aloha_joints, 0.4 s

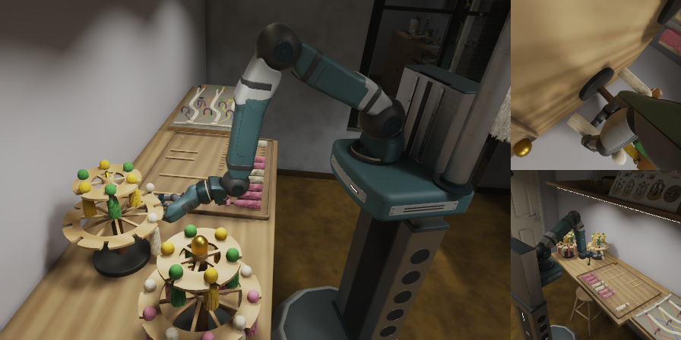R joints 0 54 119 -66 -99, 660 -37 90, 79 -60 -13, 54 79 -29, 10, tips 17 29 124, 15 62 125, 7 45 62. Torso joints 708. Base. Camera 568 741 658, -20 -83 -51, -98 20 6
[0.002, 0.938, 2.073, -1.157, -1.735, 0.10, 0.017, 0.029, 0.124, 0.015, 0.062, 0.125, 0.007, 0.045, 0.062, 0.708, 0.000, 0.000, 0.000]

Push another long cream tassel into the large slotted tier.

[-0.030, 0.933, 2.037, -1.087, -1.757, 0.00, 0.018, 0.039, 0.122, 0.017, 0.052, 0.123, 0.007, 0.045, 0.062, 0.708, 0.000, 0.000, 0.000]
